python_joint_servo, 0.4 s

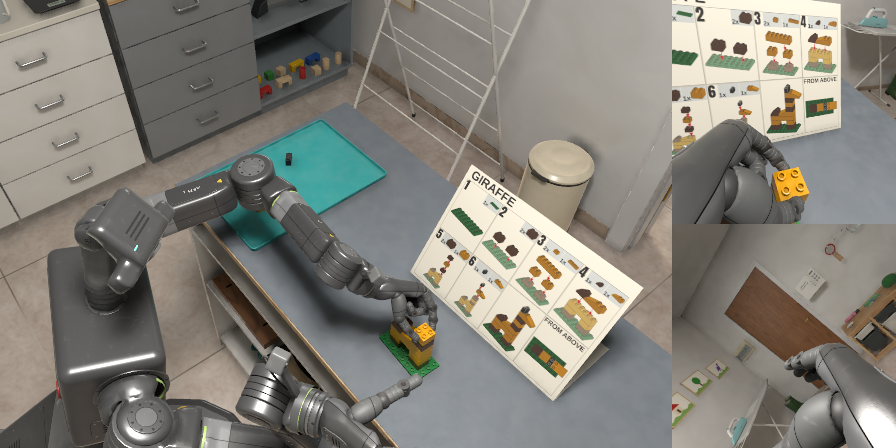R joints 77 20 13 133 -20 -101 77, 450 -446 424, 99 -11 6, -12 -99 10, 96, tips 15 -12 123, 21 106 124, 4 106 125, -13 107 122, -28 104 102. L joints 106 7 -87 84 49 -61 118, 614 -167 125, 16 -67 -73, -97 -24 0, 15, tips 16 -26 124, 15 -67 125, 7 -45 63, -10 -43 56, -22 -42 51. Torso joints 159. Base. Camera 220 -716 1174, 24 62 -75, 94 -35 0
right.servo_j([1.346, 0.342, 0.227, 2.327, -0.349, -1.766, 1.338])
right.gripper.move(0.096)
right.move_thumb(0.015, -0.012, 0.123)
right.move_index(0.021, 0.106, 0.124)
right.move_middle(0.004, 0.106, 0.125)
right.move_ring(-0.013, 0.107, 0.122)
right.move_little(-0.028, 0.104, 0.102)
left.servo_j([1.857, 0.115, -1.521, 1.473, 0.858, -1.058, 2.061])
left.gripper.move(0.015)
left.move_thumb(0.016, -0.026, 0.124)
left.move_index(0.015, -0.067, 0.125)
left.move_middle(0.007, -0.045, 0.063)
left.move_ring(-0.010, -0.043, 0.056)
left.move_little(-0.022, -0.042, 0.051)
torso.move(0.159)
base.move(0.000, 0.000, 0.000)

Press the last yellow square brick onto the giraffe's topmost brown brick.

right.servo_j([1.345, 0.342, 0.227, 2.324, -0.349, -1.764, 1.339])
left.servo_j([1.844, 0.115, -1.527, 1.473, 0.846, -1.053, 2.066])
left.gripper.move(0.000)
left.move_thumb(0.017, -0.053, 0.115)
left.move_index(0.019, -0.041, 0.116)
left.move_middle(0.007, -0.044, 0.063)
left.move_little(-0.021, -0.041, 0.051)
